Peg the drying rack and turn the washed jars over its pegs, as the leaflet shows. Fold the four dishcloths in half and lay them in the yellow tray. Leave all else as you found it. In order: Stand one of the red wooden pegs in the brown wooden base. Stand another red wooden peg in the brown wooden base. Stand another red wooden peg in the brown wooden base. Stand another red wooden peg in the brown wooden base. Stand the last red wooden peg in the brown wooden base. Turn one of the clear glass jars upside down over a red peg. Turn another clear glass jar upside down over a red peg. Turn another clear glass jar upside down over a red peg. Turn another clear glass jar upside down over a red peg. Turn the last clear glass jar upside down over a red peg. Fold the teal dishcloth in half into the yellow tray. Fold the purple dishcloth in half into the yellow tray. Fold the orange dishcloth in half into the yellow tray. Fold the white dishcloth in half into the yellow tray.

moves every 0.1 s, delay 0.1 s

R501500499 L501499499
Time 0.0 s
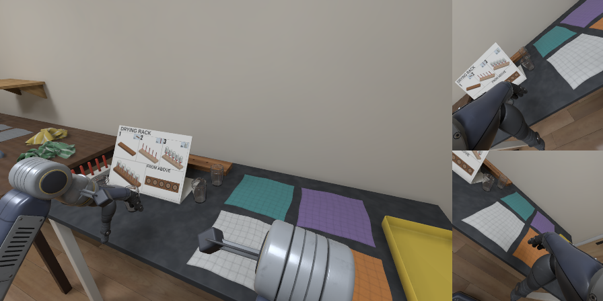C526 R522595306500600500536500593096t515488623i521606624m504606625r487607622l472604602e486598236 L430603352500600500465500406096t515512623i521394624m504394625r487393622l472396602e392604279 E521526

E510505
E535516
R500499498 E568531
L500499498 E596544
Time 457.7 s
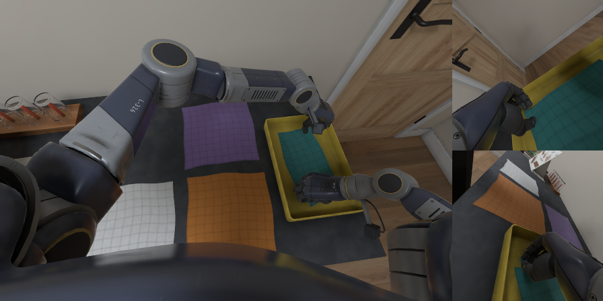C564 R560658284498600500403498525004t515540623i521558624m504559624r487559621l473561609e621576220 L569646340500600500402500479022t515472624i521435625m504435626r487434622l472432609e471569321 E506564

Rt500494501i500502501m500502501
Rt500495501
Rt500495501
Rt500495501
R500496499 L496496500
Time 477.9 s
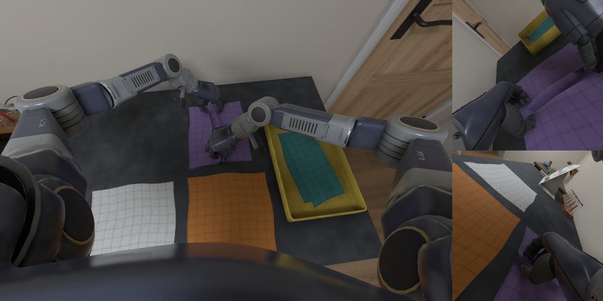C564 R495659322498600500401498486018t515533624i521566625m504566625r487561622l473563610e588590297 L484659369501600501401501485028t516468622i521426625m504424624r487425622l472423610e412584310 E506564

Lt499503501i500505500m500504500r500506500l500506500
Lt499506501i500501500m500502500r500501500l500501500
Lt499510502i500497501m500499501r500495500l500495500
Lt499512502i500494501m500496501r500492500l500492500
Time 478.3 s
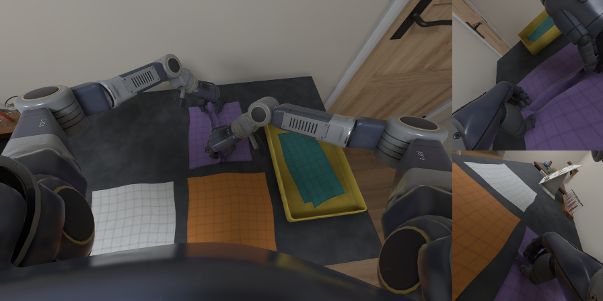C564 R495659322498600500401498486019t515533624i521566625m504566625r487561622l473563610e588590297 L484659369501600501401501485028t515472623i521430625m504428625r487431622l472428610e412584310 E506564

Lt500510502i500494501
Lt500509501i500494501m500496501
L500502499t500509500i500494500
Lt500509500m500497500
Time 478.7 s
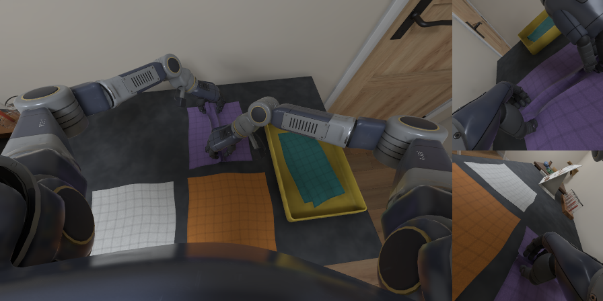C564 R495659322498600500401498486019t515533624i521566625m504566625r487561622l473563610e589590297 L484659369501600501401501485039t515479624i521426625m504425625r487423622l472421610e412584310 E506564

Li500495500m500496500
Lt500504501
Lt500500501i500500501m500500501r500502500l500502500
Lt500493500i500503500m500502500r500505500l500505500
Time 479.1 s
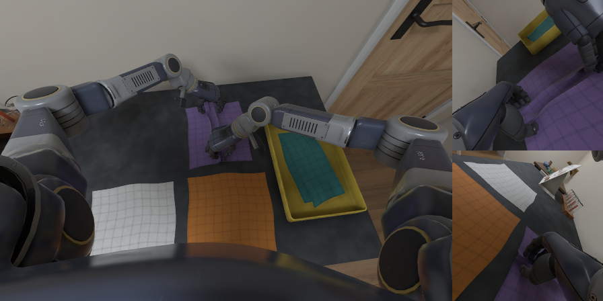C564 R495659322498600500401498486019t515532624i521566625m504566625r487561622l473563610e589590297 L484659369500600501401501485045t515484624i521423625m504423625r487423622l472421610e412584310 E506564

Lt501485497i500508499m500504499
Lt501478495i500512498m500507498r500504500l500504500
Lt501484496m500506499r500503500l500503500
Lt500496500i500507499r500504500l500504500
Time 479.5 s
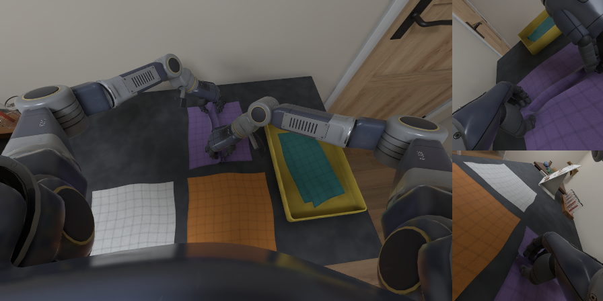C564 R495659322498600500401498486019t515532624i521566625m504566625r487561622l473563610e588590297 L484659369501600501401501485028t516470622i521427625m504427624r487428622l472426610e412584310 E506564

Lt500503502i500504500m500502501r500505500l500505500
Lt499505502i500502500r500504500
L499501499t500504501
Lt500506501i500501500r500498500l500499500
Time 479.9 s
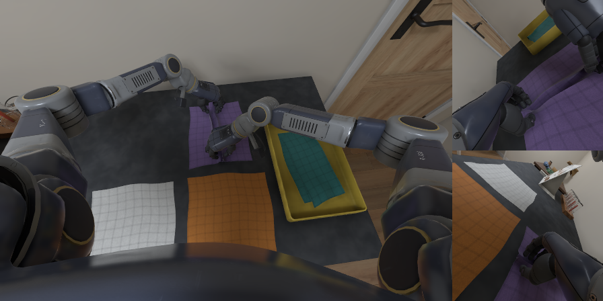C564 R495659322498600500401498486019t515533624i521566625m504566625r487561622l473563610e588590297 L484659369501600501401501485021t516467622i521431625m504431625r487434622l472432610e412584310 E506564

L499502499t499507502i500500501m500501501r500497500l500497500
Lt500501501m500500501r500501500l500501500
L499502499t500494499i500502500m500501500
Lt501490498i500504499m500503499r500504500l501504500
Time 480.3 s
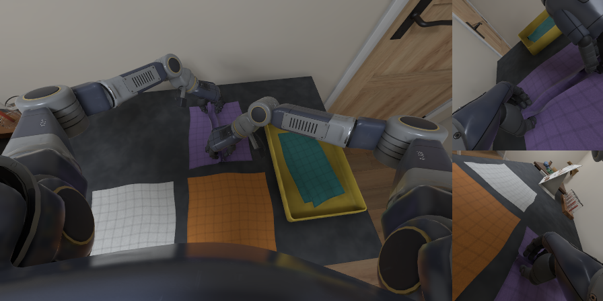C564 R495659322498600500401498486019t515533624i521566625m504566625r487561622l473563610e588590297 L484659370501600501401501485025t515472624i521432625m504431625r487433622l472431610e413584311 E506564

Lt501487496i500507498m500504498
L499502498m500504499
Lt501490497i500508498m500503499r500501500
L499501499i500507499m500503500l500501500
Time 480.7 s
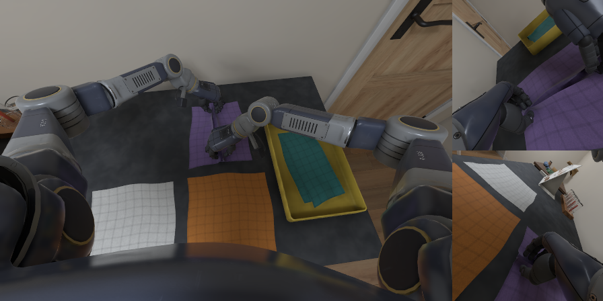C564 R495659322498600500401498486019t515533624i521566625m504566625r487561622l473563610e588590297 L484660369501600501401501485010t516460621i521435624m504435624r487436622l473434610e413584310 E506564

L499501499t500494499i499506499r500501500
Li499506499m500503500r500502500l500502500
Lt500497500i500505499r500503500l500503500
Lt500501501i500502500m500502500
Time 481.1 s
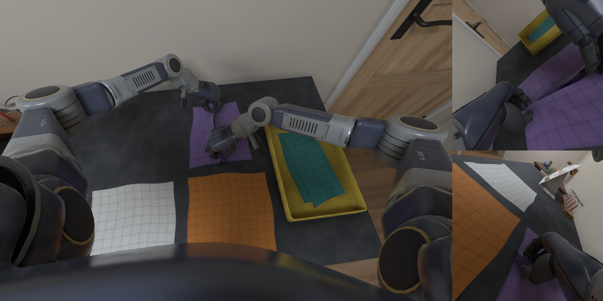C564 R495659322498600500401498486019t515532624i521566625m504566625r487561622l473563610e589590297 L484660369501600501401501485004t516457621i520439624m504437624r488438622l473436610e413584311 E506564

Lt499503501i500501500r500503500l500502500
Lt499504501l500502500
Lt499505502i500499501m500501501
Lt499505502m500500501
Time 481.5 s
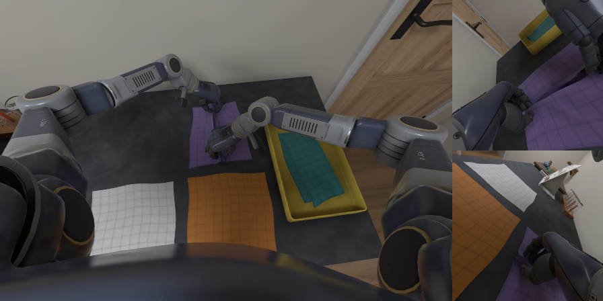C564 R495659322498600500401498486019t515532624i521566625m504566625r487561622l473563610e588590297 L484659369500600501401501485006t516459622i521439624m504437624r487441622l473439610e413584311 E506564

hold
Lm500501500r500502500l500501500
hold
Lt500501500
hold
R500499499
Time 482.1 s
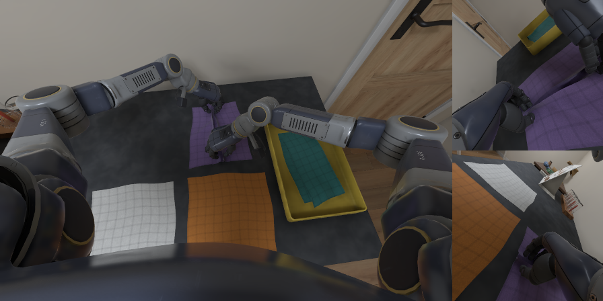C564 R495659322498600500401498486019t515532624i521566625m504566625r487561622l473563610e588590297 L485659369501600501401501485010t515464624i521439625m504438625r487443622l472441610e413584311 E506564

R500496499
R499493500
R497493500t500497500i500502500m500502500r500504500l500503500 Lt500501500
R495494499t500494500i500504500m500504500r500508500l500508500
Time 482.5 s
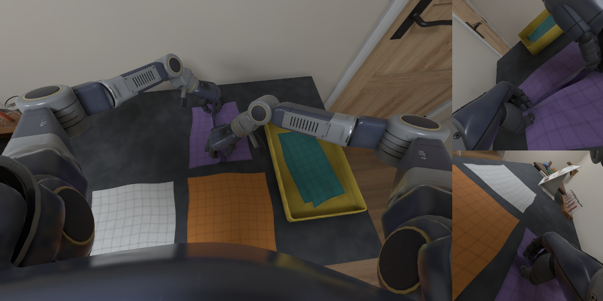C564 R494657322498600500401498486021t515531624i521566625m504566625r487561622l473563610e589589297 L484659369501600501401501485010t515464623i521440625m504438625r487443622l473441610e413584311 E506564

R493496498t500484500i500513500m500513500r500517500l499516500
R492498498t500493500i500504500m500504500r500508500l500508500 Lt500501501
R493500498t500489500i500509500m500509500r500511500l500511499
R495501499t500491500i500508500m500508500r500509500l501508499
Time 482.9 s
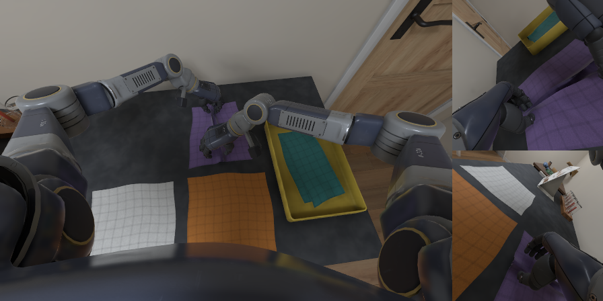C564 R491656322498600500401498486041t515519624i521575625m504575625r487575622l472576610e587588299 L485659369501600501401501485011t515465624i521439625m504438625r487443622l473441610e413584311 E506564

R498503499
R500505499l500504500 Lt500501500
R500505499 Ll500501500
R500504499
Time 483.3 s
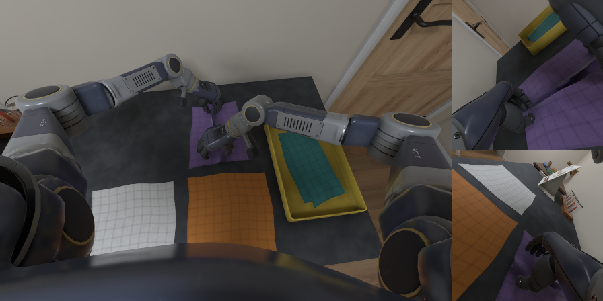C564 R490658322498600500401498486057t515511624i521583625m504583625r487584622l473585609e586589299 L484659369501600501401501485011t515464624i521439625m504438625r487443622l473441610e413584311 E506564

R500503499
R500502499
hold
hold
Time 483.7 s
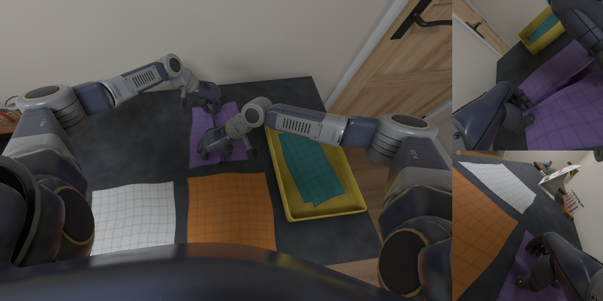C564 R490659322498600500401498486058t515510624i521583625m504583625r487584622l472586609e585590298 L484659369501600501401501485011t515465624i521439625m504438625r487443622l472442610e413584311 E506564

Rt500503500i500499500r500495500l500495500
R501500500t500508500i500496500m500499500r500494500l500494500
Rt500504500m500496500r500497500l500498500
R501500499t500506500m500498500r500497500l500498500
Rt500501500r500501500l500501500
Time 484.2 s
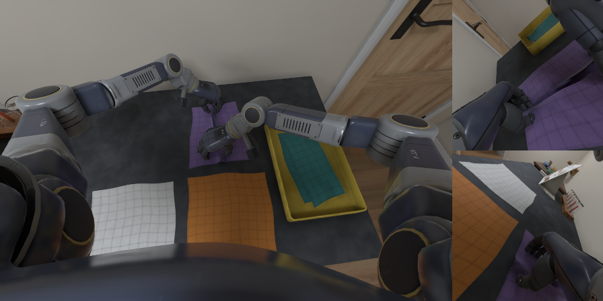C564 R491659322499600500401499486052t515513624i521580625m504581625r487579622l472581609e585590298 L484659369501600501401501485011t515465624i521439625m504438625r487443622l472442610e413584311 E506564

Rt500505500i500497500m500499500r500496500l500496500
Rt501512499i500494500m500497500
Rt501517497i500492499m500495499l500496500
Rt501518497i500492499m500494499r500497500l500497500
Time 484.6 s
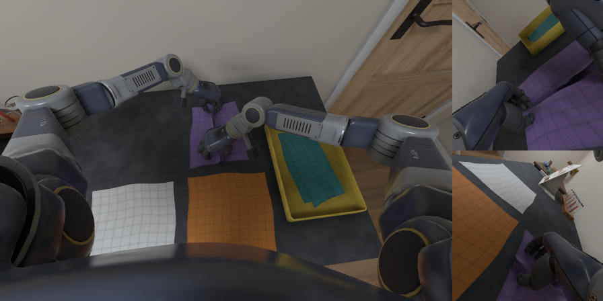C564 R491659322499600500401499486043t515519624i521575625m504579625r487575622l472578609e586590298 L484659369501600501401501485011t515465624i521439625m504438625r487443622l472442610e413584311 E506564

R501500500t501509498i500494499m500495499r500495500l500495500
Rt500501500i500497500m500496500r500494500l500495500
Rt500497501i500499500m500499500r500497500l500497500
R501500499t499492502i500503501m500501501r500502500l500502500
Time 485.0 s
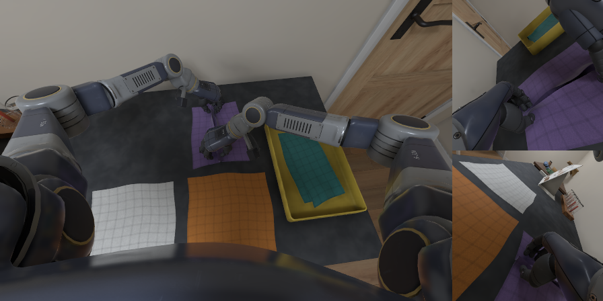C564 R491659322498600500401498486025t516531622i521569624m504573624r487570622l472572609e586590298 L485659369501600501401501485011t515465624i521439625m504438625r487443622l472442610e413584311 E506564

Rt499489502i500506501m500503501r500506500l500505500
Rt499490502i500506501l500506500
Rt500492501i500505500
Rt500493501i500503500
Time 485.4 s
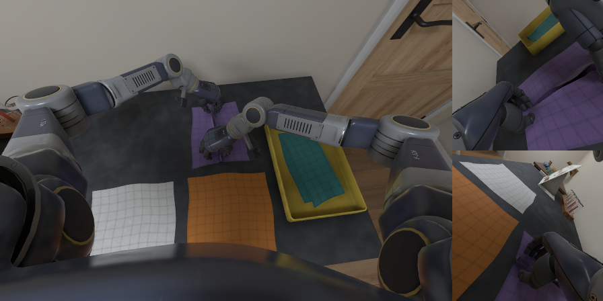C564 R491659322498600500401498486038t515522624i521574625m504575625r487575622l472577609e586590298 L485659369501600501401501485011t515465624i521439625m504438625r487443622l472442610e413584311 E506564

R501500500t500493500i500501500
Rt500497500i500499500m500499500r500498500l500498500
Rt500504500i500498500r500495500l500494500
R501500499t501513498i500495499m500497499
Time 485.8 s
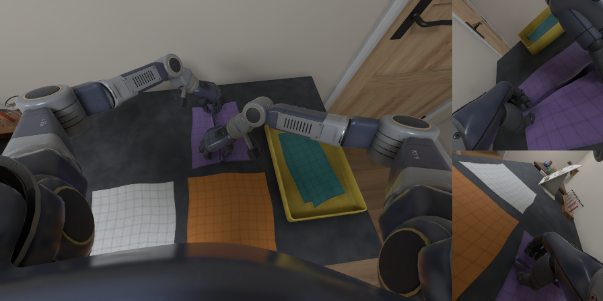C564 R491659322498600500401498486042t515518624i521576625m504575625r487575622l472578609e586590298 L485659369501600501401501485011t515465624i521439625m504438625r487443622l472442610e413584311 E506564

Rt501520496i500492499m500496499
Rt501518496i500492499m500496499r500498500
Rt500508499m500497500r500497500l501498500
Rt500500501i500499500l501497500
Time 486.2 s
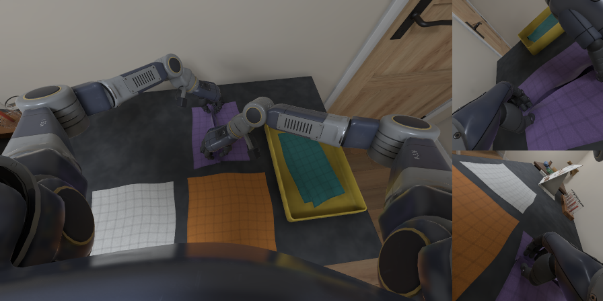C564 R492659322498600500401498486016t516538621i521567624m504571624r487570622l472572609e586590298 L484659369501600501401501485011t515465624i521439625m504438625r487443622l472442610e413584311 E506564

R501500500t500494502i500501501r500499500l500499500
Rt499488503i500504501m500501501r500502500l500502500
Rt499486503i500504501r500504500l500504500
Rm500501501l500503500
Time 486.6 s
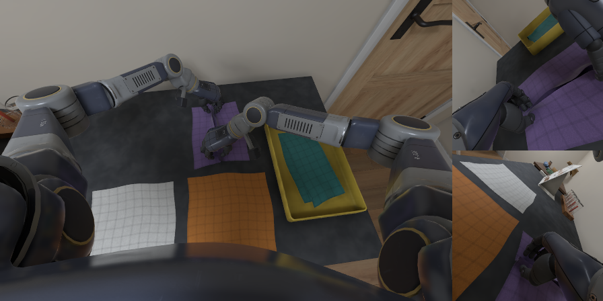C564 R492659322498600500401498486025t515530623i521569625m504571625r487569622l472572609e586591298 L484659369501600501401501485011t515465624i521439625m504438625r487443622l472442610e413584311 E506564

Rt500492500i500503500
R501500499t500493500i500501500
Rt500494500
Rt500499500m500499499r500495500l500496500
